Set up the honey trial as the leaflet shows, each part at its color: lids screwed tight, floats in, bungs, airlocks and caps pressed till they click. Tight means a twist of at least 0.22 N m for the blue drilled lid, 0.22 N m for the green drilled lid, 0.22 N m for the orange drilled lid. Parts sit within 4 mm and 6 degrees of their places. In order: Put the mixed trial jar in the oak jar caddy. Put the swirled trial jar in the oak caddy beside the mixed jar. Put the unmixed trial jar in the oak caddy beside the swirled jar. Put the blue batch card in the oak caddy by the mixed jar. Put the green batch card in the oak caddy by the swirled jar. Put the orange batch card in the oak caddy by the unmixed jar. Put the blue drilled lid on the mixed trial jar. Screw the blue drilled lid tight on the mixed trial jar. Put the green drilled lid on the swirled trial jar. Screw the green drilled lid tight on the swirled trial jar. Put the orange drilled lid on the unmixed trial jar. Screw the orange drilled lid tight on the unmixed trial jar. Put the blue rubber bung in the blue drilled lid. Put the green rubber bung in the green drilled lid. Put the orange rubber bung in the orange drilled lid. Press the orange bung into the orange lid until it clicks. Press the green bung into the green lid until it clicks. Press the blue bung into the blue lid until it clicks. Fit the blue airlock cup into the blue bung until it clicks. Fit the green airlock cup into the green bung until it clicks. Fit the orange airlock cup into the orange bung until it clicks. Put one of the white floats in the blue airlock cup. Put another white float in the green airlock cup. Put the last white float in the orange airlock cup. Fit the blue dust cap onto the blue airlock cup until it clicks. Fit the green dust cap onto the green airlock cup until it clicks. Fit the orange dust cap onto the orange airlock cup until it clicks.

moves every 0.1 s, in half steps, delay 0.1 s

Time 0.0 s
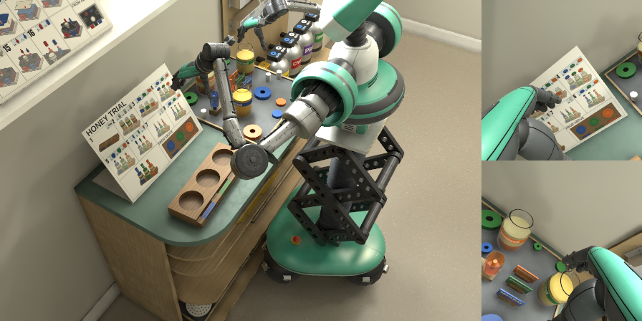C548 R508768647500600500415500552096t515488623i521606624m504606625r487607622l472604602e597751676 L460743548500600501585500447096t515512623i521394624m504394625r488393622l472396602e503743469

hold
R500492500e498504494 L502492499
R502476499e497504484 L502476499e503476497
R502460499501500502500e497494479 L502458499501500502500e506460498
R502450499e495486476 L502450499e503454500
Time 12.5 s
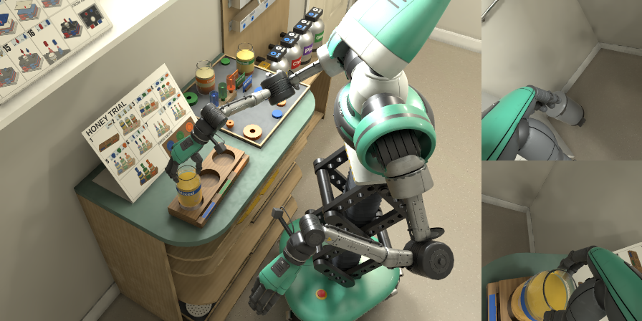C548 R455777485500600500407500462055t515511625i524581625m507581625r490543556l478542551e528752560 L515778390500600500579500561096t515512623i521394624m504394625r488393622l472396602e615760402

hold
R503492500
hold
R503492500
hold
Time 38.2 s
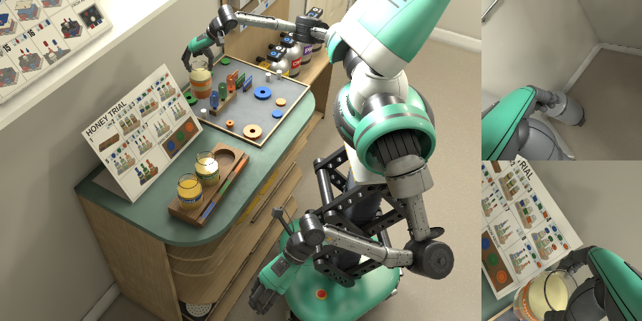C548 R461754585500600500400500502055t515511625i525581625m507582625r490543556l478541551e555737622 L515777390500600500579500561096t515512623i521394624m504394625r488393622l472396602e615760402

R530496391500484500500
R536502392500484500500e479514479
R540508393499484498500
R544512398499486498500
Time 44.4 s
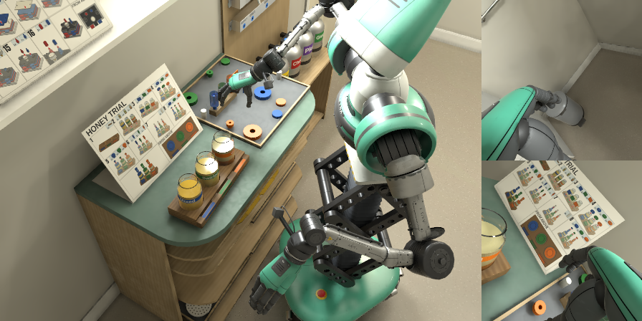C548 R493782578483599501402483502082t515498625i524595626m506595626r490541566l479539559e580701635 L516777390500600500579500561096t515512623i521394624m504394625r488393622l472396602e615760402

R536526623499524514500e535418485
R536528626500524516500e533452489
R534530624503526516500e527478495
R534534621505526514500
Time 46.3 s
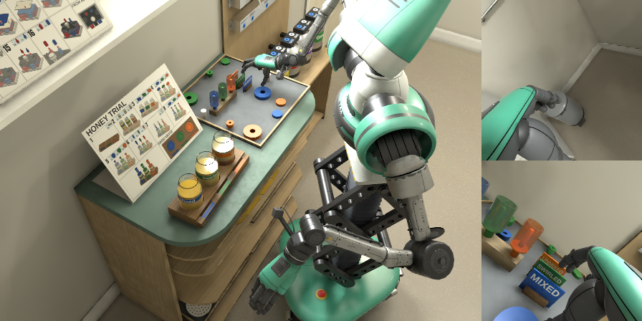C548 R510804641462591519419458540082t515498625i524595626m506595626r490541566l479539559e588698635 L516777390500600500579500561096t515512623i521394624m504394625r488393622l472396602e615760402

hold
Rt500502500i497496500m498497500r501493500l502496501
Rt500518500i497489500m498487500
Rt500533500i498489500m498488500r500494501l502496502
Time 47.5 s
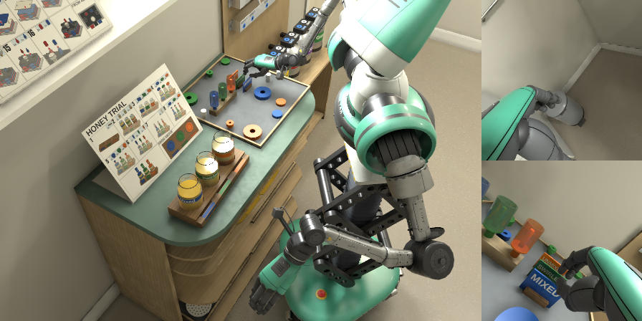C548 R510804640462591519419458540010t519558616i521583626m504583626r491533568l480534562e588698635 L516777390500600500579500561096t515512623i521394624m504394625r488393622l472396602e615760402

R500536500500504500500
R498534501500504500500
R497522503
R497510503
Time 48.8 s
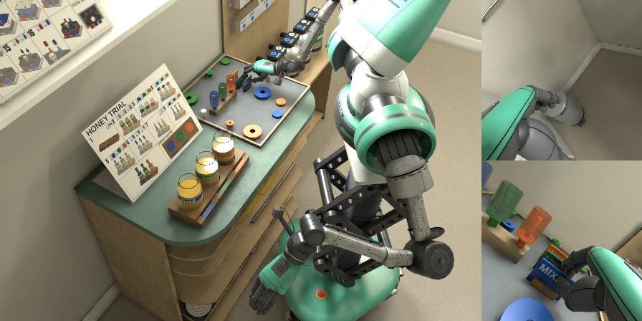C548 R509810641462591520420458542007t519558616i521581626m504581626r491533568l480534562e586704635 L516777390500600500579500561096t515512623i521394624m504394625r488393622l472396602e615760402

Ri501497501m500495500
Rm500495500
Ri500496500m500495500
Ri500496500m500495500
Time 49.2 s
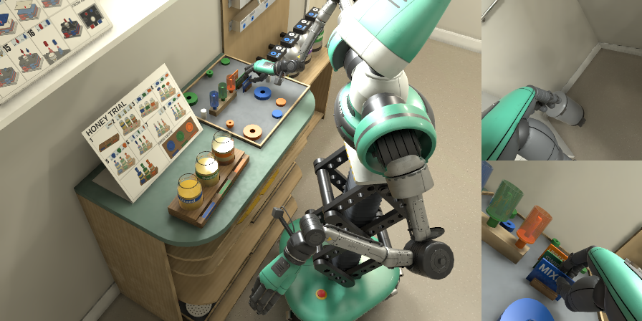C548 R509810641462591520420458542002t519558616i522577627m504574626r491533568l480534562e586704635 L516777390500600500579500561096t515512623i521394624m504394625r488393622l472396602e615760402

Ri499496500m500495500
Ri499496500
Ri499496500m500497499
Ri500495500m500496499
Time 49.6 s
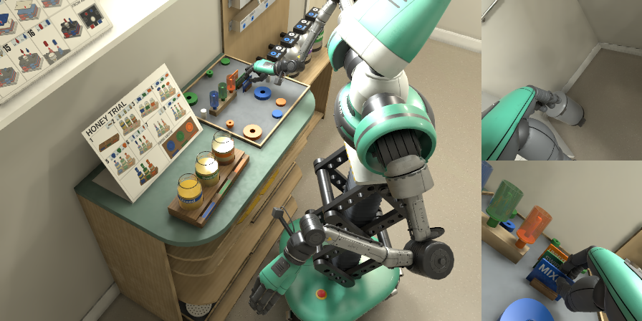C548 R509810641462591520420458542000t519558616i522572627m504570626r491533568l480534562e586704635 L516777390500600500579500561096t515512623i521394624m504394625r488393622l472396602e615760402

Rt499500500i500495500m500495499
Ri500495500m500495499
R502498499i500494499
R506478495m500497498
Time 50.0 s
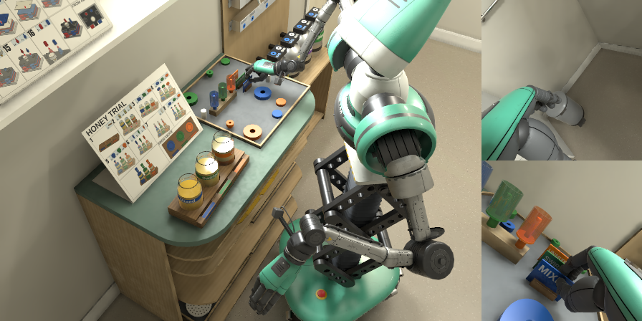C548 R509810641462590520420457542000t519557617i522569627m504568625r491533568l480534562e586704635 L516777390500600500579500561096t515512623i521394624m504394625r488393622l472396602e615760402

R509454486m501498498
R507436459
R502430432t501501499m500502501
R487434418503500500500
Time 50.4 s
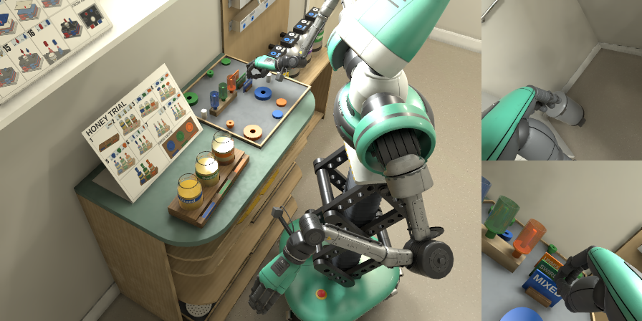C548 R511800635462591519420458542000t518557617i522566626m505566624r491533568l480534562e589694634 L516777390500600500579500561096t515512623i521394624m504394625r488393622l472396602e615760402

R472446413503498500500
R460454412503498500500
R456458411503498500500
R453462410
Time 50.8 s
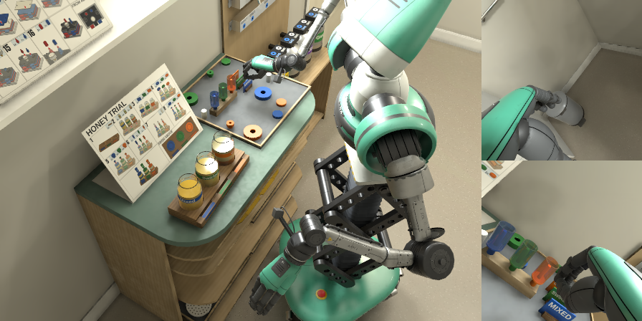C548 R504788616462590522420456540000t519557616i522566626m504569625r491533568l480534562e588696634 L516777390500600500579500561096t515512623i521394624m504394625r488393622l472396602e615760402

R453464410503498500500
R451466410
R451466410501498502500
R452470409501498502500
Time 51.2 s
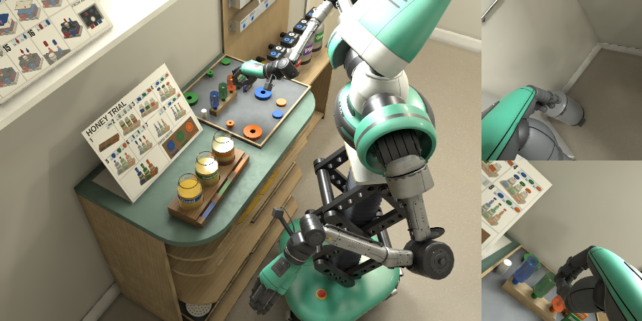C548 R494781596462590523419456539000t519557616i522566626m504569625r491533568l480534562e580713635 L516777390500600500579500561096t515512623i521394624m504394625r488393622l472396602e615760402

R455472406503498500500
R458472404503498500500
R464474401
R468478400501498502500
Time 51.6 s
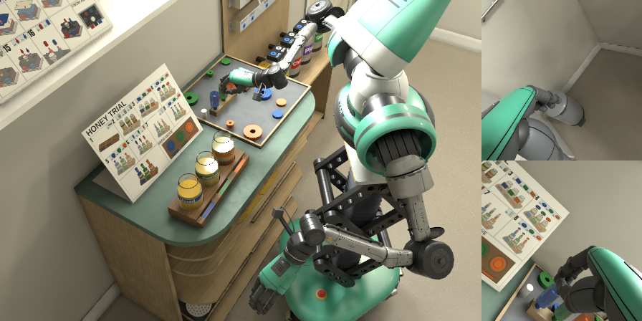C548 R484774576462589523418455537000t519557616i522566626m504569625r491533568l480534562e565735627 L516777390500600500579500561096t515512623i521394624m504394625r488393622l472396602e615760402

R471480397
R477482395504498502500e422562417
R482484394e425548411
R486486393501498502500e432538408
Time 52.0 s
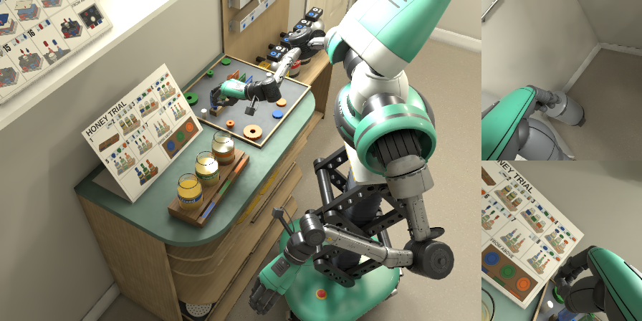C548 R479770553461588525418454535000t519557616i522566626m504569625r491533568l480534562e548750609 L516777390500600500579500561096t515512623i521394624m504394625r488393622l472396602e615760402

R490490392501498502500e440530404
R496492392503498500500e447522403
R500494394503498500500e454516402
R504496393e466516400
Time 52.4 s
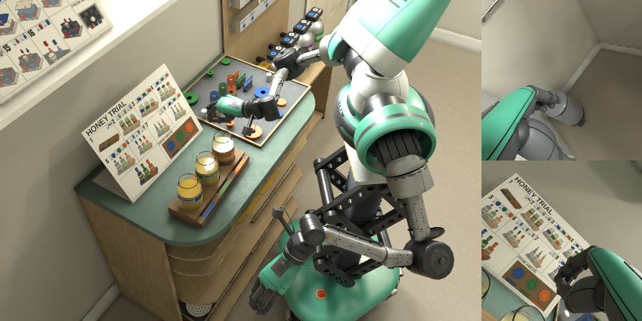C548 R477768530460588526418453533000t519557616i522566626m504569625r491533568l480534562e536755587 L516777390500600500579500561096t515512623i521394624m504394625r488393622l472396602e615760402

R507500393501498502500e489530393
R510504393501496502500e506536388
R511512394e510524393
R510522396503498500500
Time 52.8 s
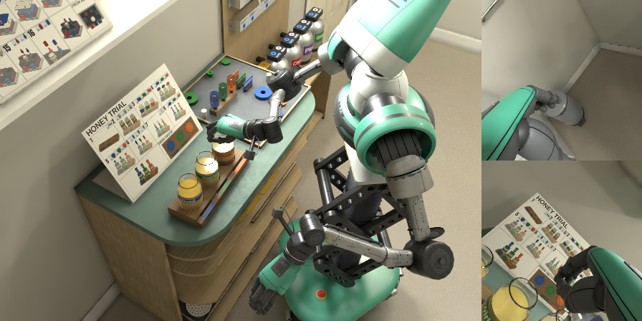C548 R478769506460588527418453531000t519557616i522566626m504569625r491533568l480534562e535761564 L516778390500600500579500561096t515512623i521394624m504394625r488393622l472396602e615760402

R505532400
R499548408501498502500e496484426
R495566419501496502500e485470441
R488582441e486470457
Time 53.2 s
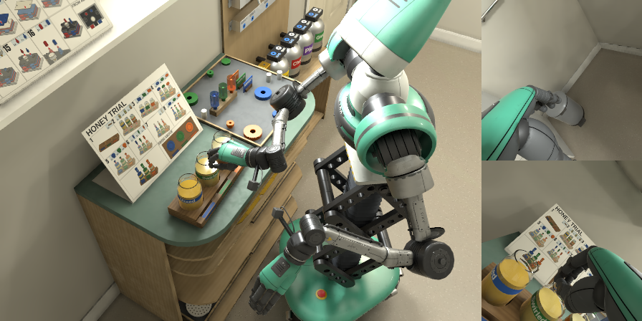C548 R479777485459587529418451529000t519557616i522566626m504569625r491533568l480534562e535757546 L516778390500600500579500561096t515512623i521394624m504394625r488393622l472396602e615760402

R482592465e492478467
R482584486e501492480
R486566499
R491546505
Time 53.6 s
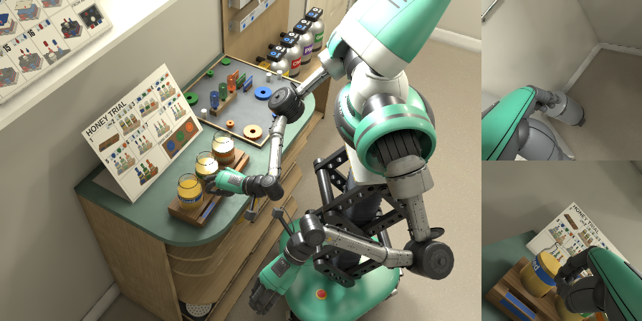C548 R476795478458586529418451529000t519557616i522566626m504569625r491533568l480534562e535755540 L516777390500600500579500561096t515512623i521394624m504394625r488393622l472396602e615760402

R494526505
hold
R500504500500500500500
hold
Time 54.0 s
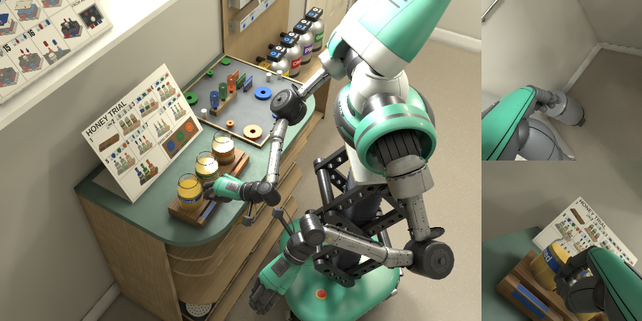C548 R475800478458587528418451529000t519557616i522566626m504569625r491533568l480534562e536756540 L516777390500600500579500561096t515512623i521394624m504394625r488393622l472396602e615760402

hold
R524490495
R550482493
R564480513
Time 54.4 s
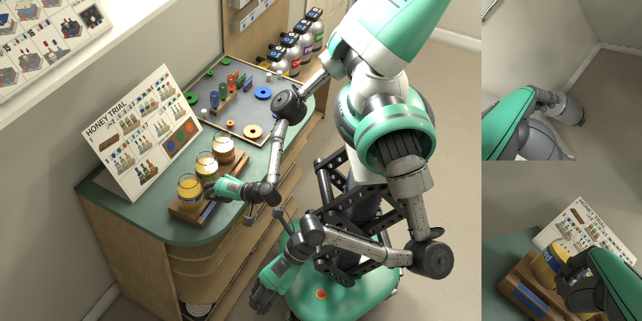C548 R479799477458587528418451529000t519557616i522566626m504569625r491533568l480534562e537757540 L515778390500600500579500561096t515512623i521394624m504394625r488393622l472396602e615760402

R569484543497502500500e496518554
R567492577e521546582
R560498605499502498500e560572602
R552504620499504498500e572566612
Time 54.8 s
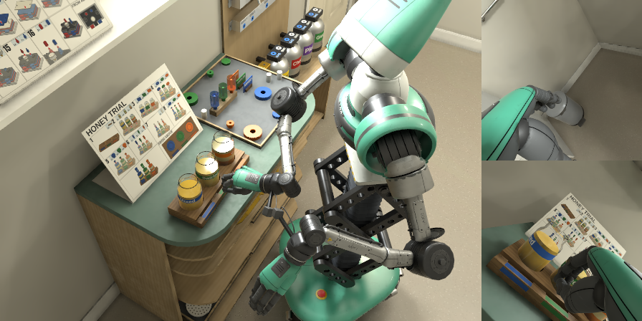C548 R493796489459587526417452530000t519557616i522566626m504569625r491533568l480534562e542767557 L516778390500600500579500561096t515512623i521394624m504394625r488393622l472396602e615760402

R544506623497504500500e576550614
R537508624e590540612
R533508628500504500500e601526609
R528508629500504500500e583500613
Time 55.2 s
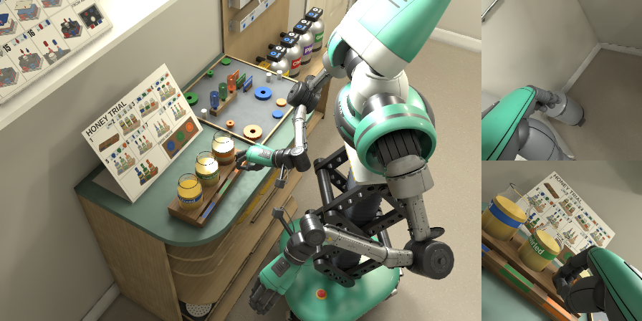C548 R502797515460588525417454532000t519557616i522566626m504569625r491533568l480534562e561776582 L516778390500600500579500561096t515512623i521394624m504394625r488393622l472396602e615760402

R525508629498504501500e560472620
R523506629e549448622
R521504628498502501500e546430619
R519504627497502500500e542412615
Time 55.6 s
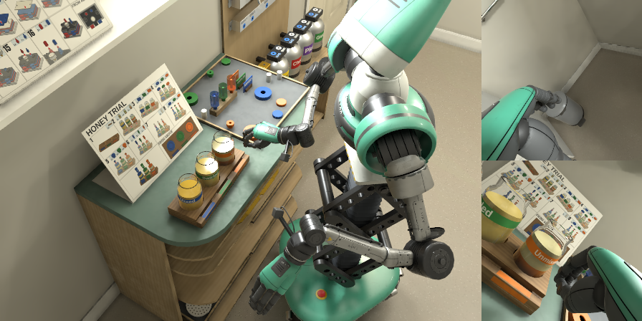C548 R508799543460589524418454534000t519557616i522566626m504569625r491533568l480534562e573765608 L516777390500600500579500561096t515512623i521394624m504394625r488393622l472396602e615760402

R516504627e537396606
R511502628499504498500e531380593
R509500628
R504498629497502500500
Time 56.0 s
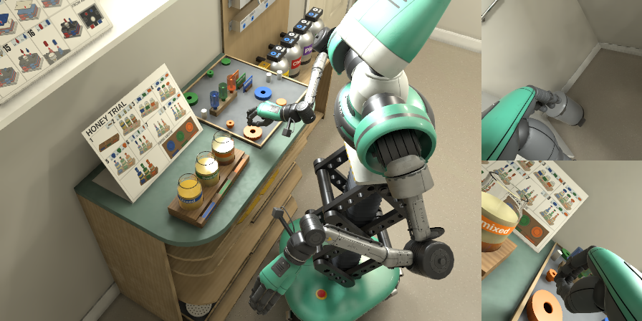C548 R511800571461589523419455537000t519557616i522566626m504569625r491533568l480534562e580739629 L516777390500600500579500561096t515512623i521394624m504394625r488393622l472396602e615760402

R501498629497502500500
R500498630
R499498629499504498500
R499498629497504500500
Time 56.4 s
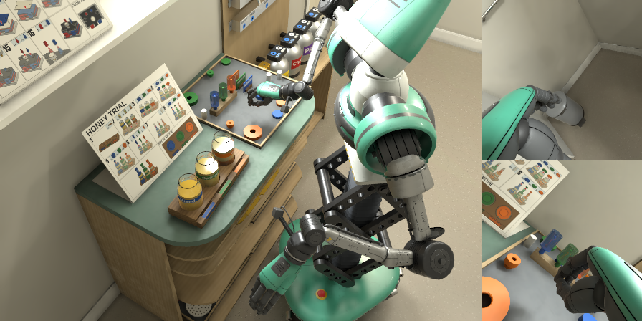C548 R511800599461590521419456538000t519557616i522566626m504569625r491533568l480534562e581709635 L516777390500600500579500561096t515512623i521394624m504394625r488393622l472396602e615760402

R499500629497502500500
R499502626497502500500
R498506619
R499510596499502498500
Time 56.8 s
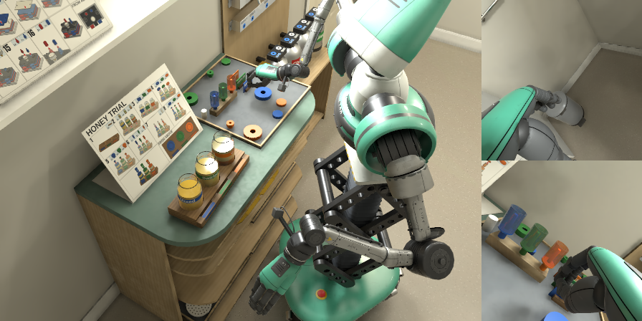C548 R511801627462590520419457541000t519557616i522566626m504569625r491533568l480534562e581694633 L516777390500600500579500561096t515512623i521394624m504394625r488393622l472396602e615760402

R500514569
R499514541500502500500
R499512520
hold
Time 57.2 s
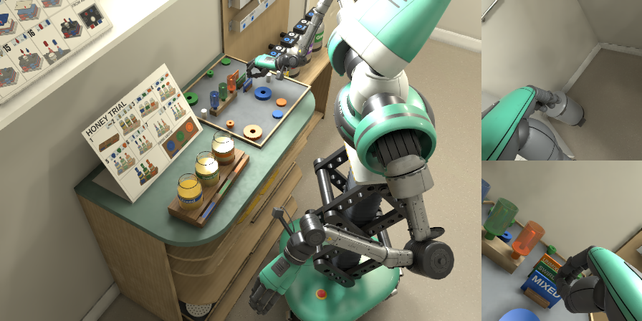C548 R510804640463591519420458542000t519557616i522566626m504569625r491533568l480534562e582695634 L516777390500600500579500561096t515512623i521394624m504394625r488393622l472396602e615760402

hold
hold
Ri499511500m500514500
hold
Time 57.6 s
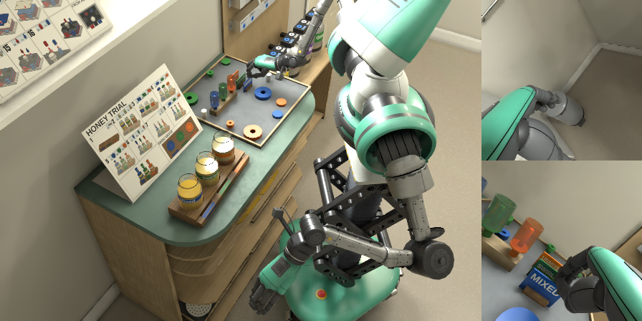C548 R510804640463591520420458542000t519557616i522567626m504572626r491533568l480534562e582695634 L516777390500600500579500561096t515512623i521394624m504394625r488393622l472396602e615760402

Ri499512499
Ri500509499
R500500500
hold
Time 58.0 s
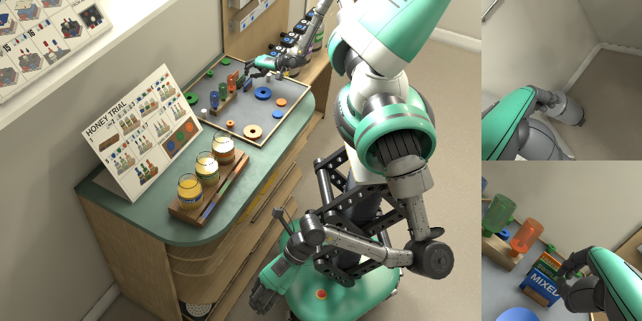C548 R510804640463591520420458542010t519558616i521581625m504583626r491533568l480534562e582695634 L516777390500600500579500561096t515512623i521394624m504394625r488393622l472396602e615760402

hold
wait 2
R503518500
R503536500
R500534503
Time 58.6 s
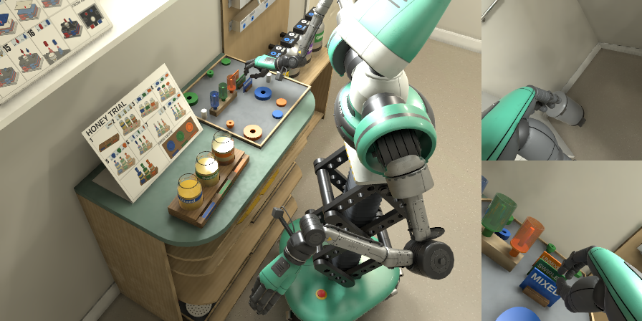C548 R511807640463591520420458542010t519558616i521582625m504583626r491533568l480534562e582699634 L516777390500600500579500561096t515512623i521394624m504394625r488393622l472396602e615760402

R495522504
R495510504
hold
hold
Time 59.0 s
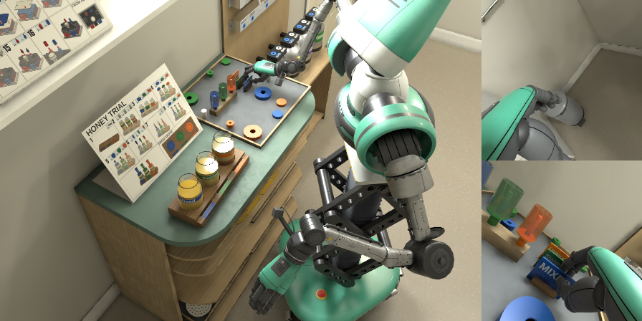C548 R510811641463591520420458542010t519558616i521582625m504583626r491533568l480534562e582702635 L516777390500600500579500561096t515512623i521394624m504394625r488393622l472396602e615760402

hold
Ri501495500m500495500
Ri501497501
Ri501497501m500495500
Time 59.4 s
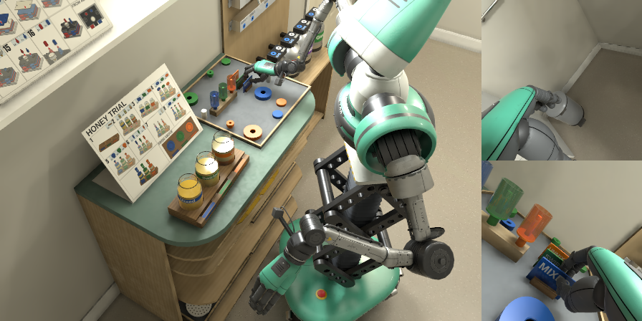C548 R510811641463591520420458542008t519558616i522580625m504581626r491533568l480534562e582702635 L516777390500600500579500561096t515512623i521394624m504394625r488393622l472396602e615760402

Ri500497501m500495500
Rm500495500
Ri500496501m500495500
Ri500496500m500495500
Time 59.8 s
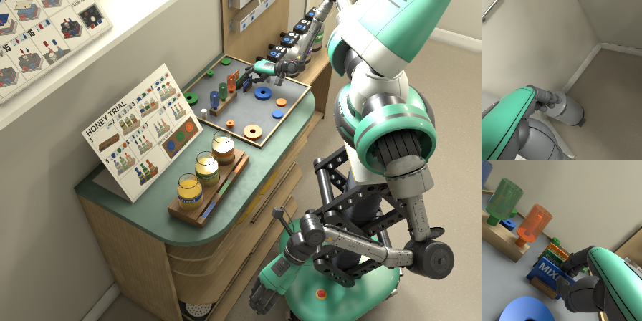C548 R510811641463591520420458542003t519558616i522577627m504574626r491533568l480534562e582702635 L516777390500600500579500561096t515512623i521394624m504394625r488393622l472396602e615760402

Ri500495500m500495500
Ri500494500
Ri500495500
Rt500501500i500495499m500498499
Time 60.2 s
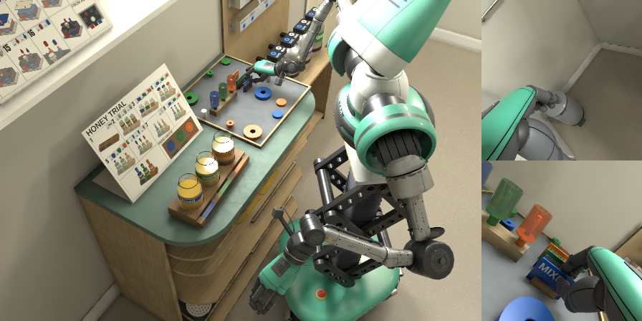C548 R510811641463591520420458542000t519557616i522571627m504570626r491533568l480534562e582702635 L516777390500600500579500561096t515512623i521394624m504394625r488393622l472396602e615760402

Ri499494499m500497499
R500498500t499503499
R500490500t499504499
R500482500m500498499
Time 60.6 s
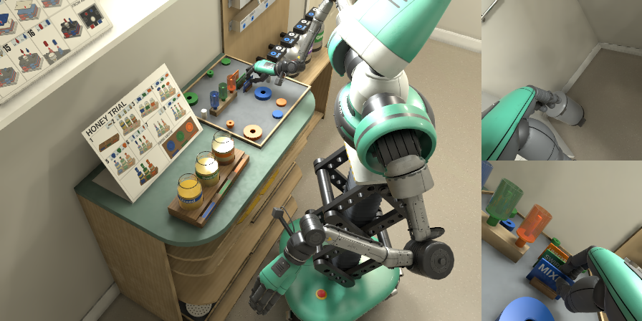C548 R510811641463591520420458542000t519557617i521569627m504568625r491533568l480534562e582701635 L516777390500600500579500561096t515512623i521394624m504394625r488393622l472396602e615760402

R500476500
R500478500
R500486500
hold
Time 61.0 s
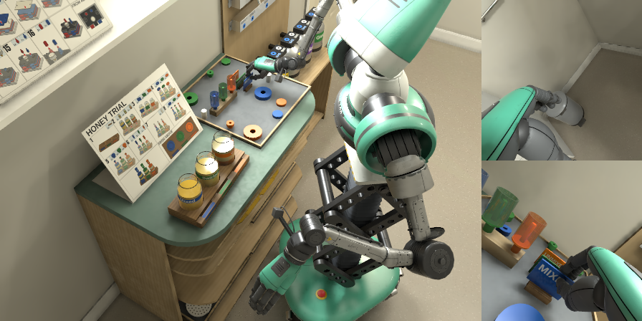C548 R510806641463591520420458542000t518557617i521569627m504568625r491533568l480534562e582697634 L516777390500600500579500561096t515512623i521394624m504394625r488393622l472396602e615760402

hold
hold
R507478483
R514454464
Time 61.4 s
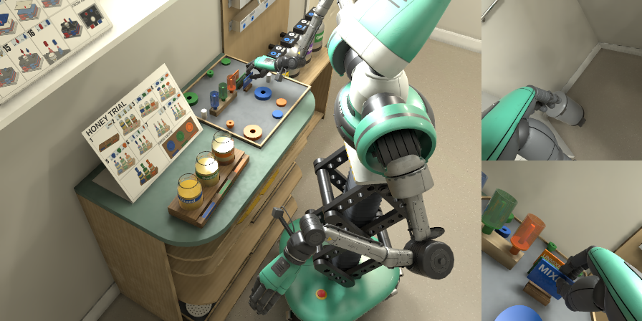C548 R511804640463591520420458542000t518557617i521569627m504568625r491533568l480534562e582695634 L516777390500600500579500561096t515512623i521394624m504394625r488393622l472396602e615760402

R503442439
R485440420503500500500
R472444410503498500500
R462452408
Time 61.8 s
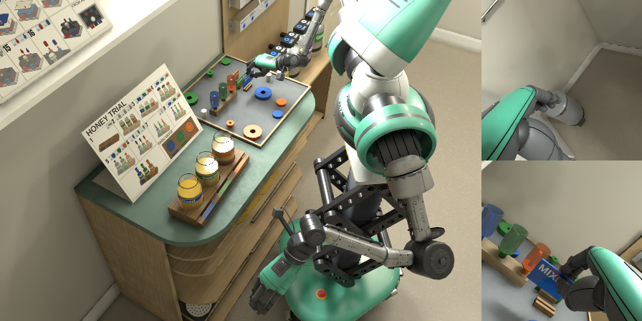C548 R508792624462590521420457541000t518557617i521569627m504568625r491533568l480534562e582688632 L516777390500600500579500561096t515512623i521394624m504394625r488393622l472396602e615760402

R455458409503498500500
R452462409
R450464406501498502500
R448466407501496502500
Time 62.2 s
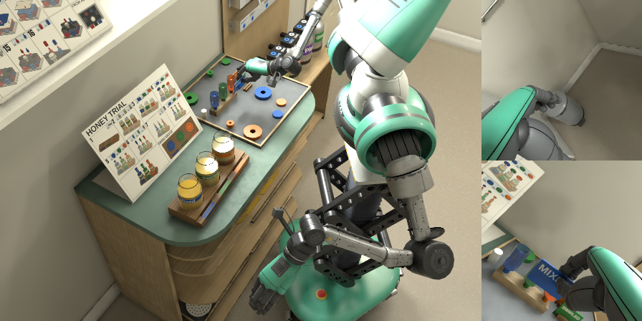C548 R498783603462590522419456540000t518557617i521569627m504568625r491533568l480534562e581699634 L516777390500600500579500561096t515512623i521394624m504394625r488393622l472396602e615760402

R448468407503496500500
R451470405503498500500
R455472404
R457474402503498503500
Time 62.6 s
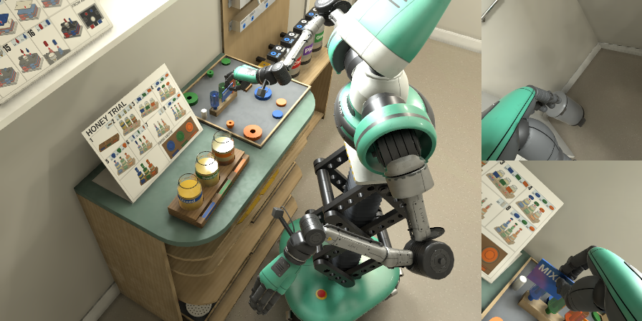C548 R488776583462590523419456538000t518557617i521569627m504568625r491533568l480534562e576730632 L516777390500600500579500561096t515512623i521394624m504394625r488393622l472396602e615760402

R463476397504498502500
R467478393503498500500
R473482391501496502500
R478484389e427558407
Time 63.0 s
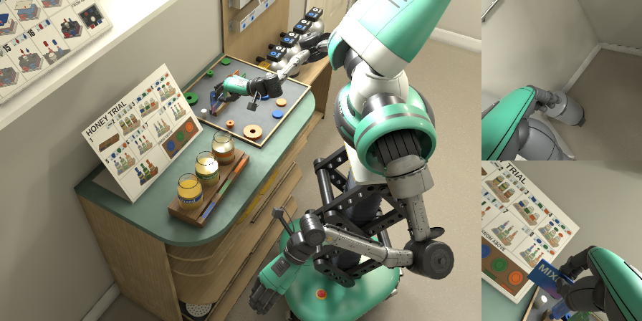C548 R480772560461589524418455536000t518557617i521569627m504568625r491533568l480534562e561755613 L516777390500600500579500561096t515512623i521394624m504394625r488393622l472396602e615760402

R483484390501498502500
R489486390503498500500
R493490389503496500500
R497494388e451514402
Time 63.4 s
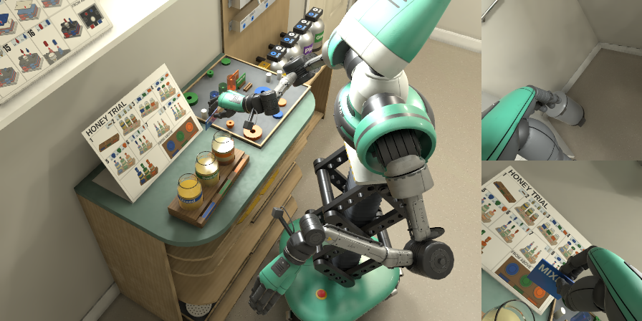C548 R477769536460588525418454533000t518557617i521569627m504568625r491533568l480534562e547763592 L516777390500600500579500561096t515512623i521394624m504394625r488393622l472396602e615760402

R502496390501498502500e457506402
R507498390501498502500e476512396
R510504390501498502500e493518392
R510508390501498502500
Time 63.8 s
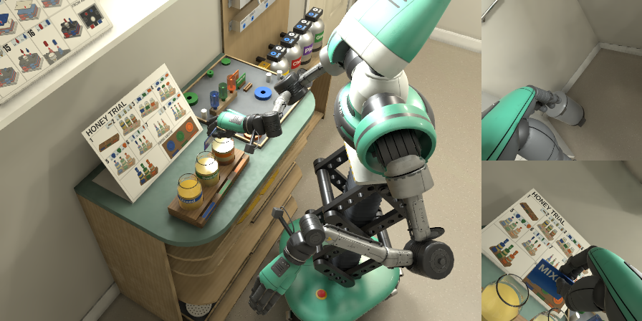C548 R478769512460588526418453532000t518557617i521569627m504568625r491533568l480534562e541766569 L516777390500600500579500561096t515512623i521394624m504394625r488393622l472396602e615760402

R509518391503498500500
R506528394503496500500e490484416
R502546402e480470432
R494564415501498502500e477462443
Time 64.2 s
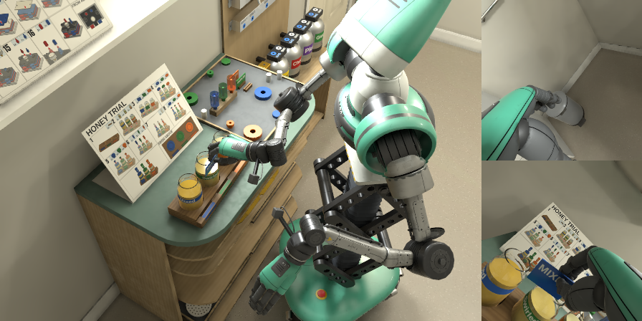C548 R480775489459587528418452529000t518557617i521569627m504568625r491533568l480534562e539762550 L516777390500600500579500561096t515512623i521394624m504394625r488393622l472396602e615760402

R489582435e482468455
R484592458e487474467
R484588482497498500500e494486481
R485572498e503500492
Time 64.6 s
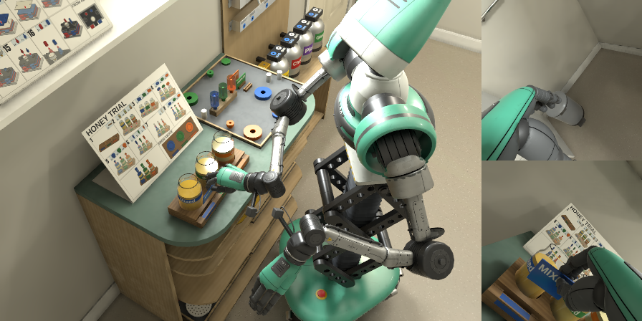C548 R477793478458586529418450528000t518557617i521569627m504568625r491533568l480534562e536757541 L516778390500600500579500561096t515512623i521394624m504394625r488393622l472396602e615760402

R488550505
R494528505
R497512503
hold
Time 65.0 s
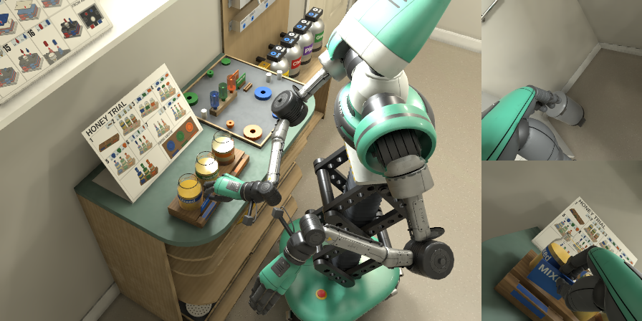C548 R475800479458586528418451528000t518557617i521569627m504568625r491533568l480534562e537758541 L516777390500600500579500561096t515512623i521394624m504394625r488393622l472396602e615760402

hold
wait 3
R503500500
hold
hold
